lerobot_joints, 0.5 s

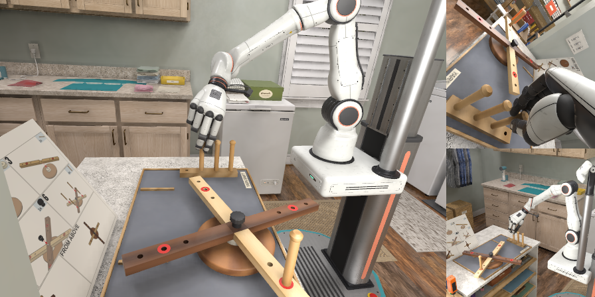R joints 9 8 117 42 61 -146, 585 79 121, 31 4 -95, 18 98 10, 3, tips 22 54 176, 34 77 178, 9 79 178, -15 61 79, -31 60 72. Torso joints 483. Camera 672 878 448, -17 -91 -39, -98 16 6
{"j1.pos": 8.7, "j2.pos": 8.0, "j3.pos": 117.3, "j4.pos": 41.5, "j5.pos": 61.3, "j6.pos": -146.5, "grip.pos": 2, "thumb_x.pos": 22.0, "thumb_y.pos": 53.6, "thumb_z.pos": 175.6, "index_x.pos": 34.5, "index_y.pos": 76.7, "index_z.pos": 177.9, "middle_x.pos": 8.8, "middle_y.pos": 79.2, "middle_z.pos": 177.5, "ring_x.pos": -14.7, "ring_y.pos": 61.0, "ring_z.pos": 79.5, "little_x.pos": -31.4, "little_y.pos": 59.7, "little_z.pos": 72.1, "t1.pos": 482.6}

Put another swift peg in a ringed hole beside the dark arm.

{"j1.pos": 8.3, "j2.pos": 4.9, "j3.pos": 114.6, "j4.pos": 37.0, "j5.pos": 64.8, "j6.pos": -141.7, "grip.pos": 0, "thumb_x.pos": 25.4, "thumb_y.pos": 83.3, "thumb_z.pos": 163.3, "index_x.pos": 29.6, "index_y.pos": 61.6, "index_z.pos": 171.8, "middle_x.pos": 7.9, "middle_y.pos": 64.1, "middle_z.pos": 170.1, "ring_x.pos": -15.1, "ring_y.pos": 61.6, "ring_z.pos": 79.1, "little_x.pos": -30.8, "little_y.pos": 59.6, "little_z.pos": 72.1, "t1.pos": 482.6}
